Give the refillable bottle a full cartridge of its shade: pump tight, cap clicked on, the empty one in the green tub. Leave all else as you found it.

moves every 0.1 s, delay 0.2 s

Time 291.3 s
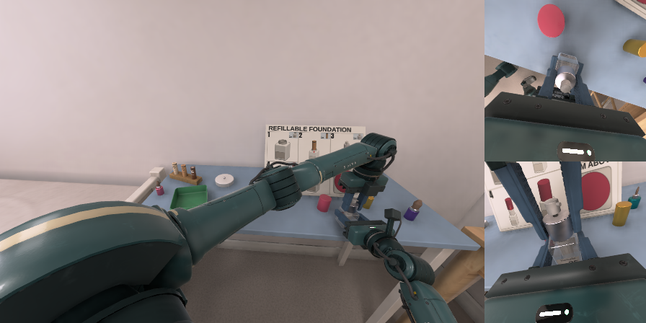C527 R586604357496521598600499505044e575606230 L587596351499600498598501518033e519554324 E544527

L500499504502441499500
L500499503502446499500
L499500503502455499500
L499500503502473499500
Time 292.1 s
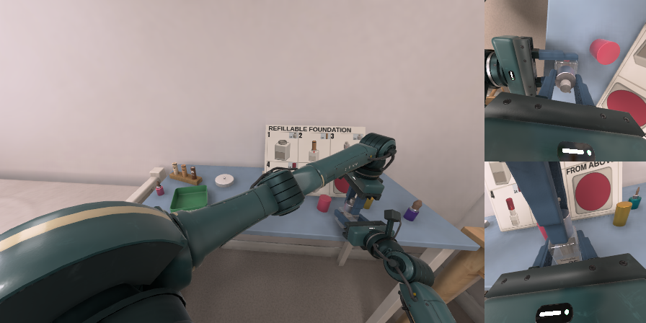C527 R586604357495520598600499505044e575606230 L587596351500600498510502600033e520556323 E544528

hold
hold
hold
hold
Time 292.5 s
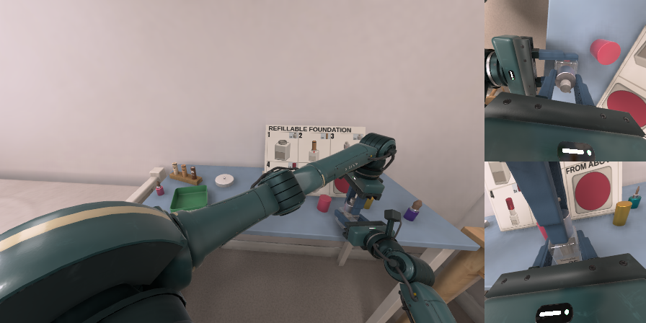C527 R586604357496521598600499505044e575606230 L587596351500600498510502599033e520556322 E544527

L500500500500500500500
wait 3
L499500502503517500515
L498500503503536500507
L498500504502548500500
L501500501500555501500
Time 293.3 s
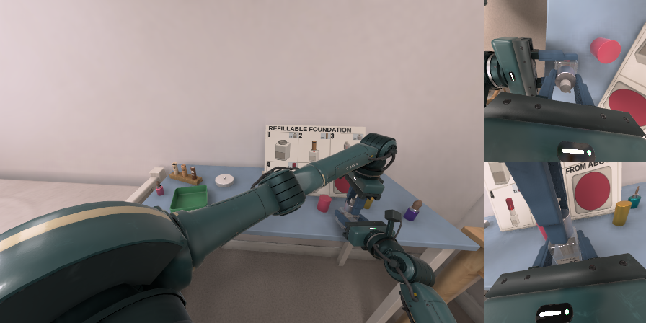C527 R586604357496520598600499505044e575606230 L587596351500600499520501598034e520556323 E544528

L501499500500558501500
L500500500500558501500
L500500501501558501500
L500500500500558501500
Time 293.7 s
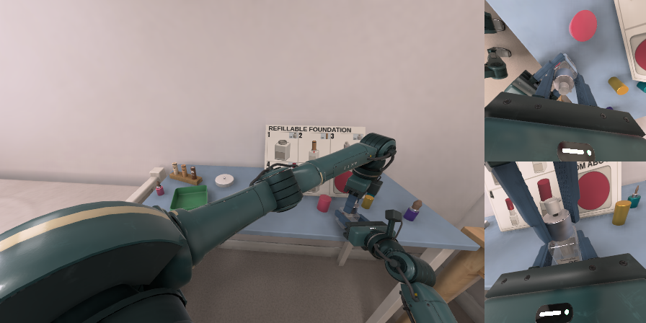C527 R586604357496521598600500504044e575606230 L587596352500600500583500556040e519555324 E544528

L500500499500558501500
L500500500500558501500
L501500500500558501500e499500499
L500500500500558501500
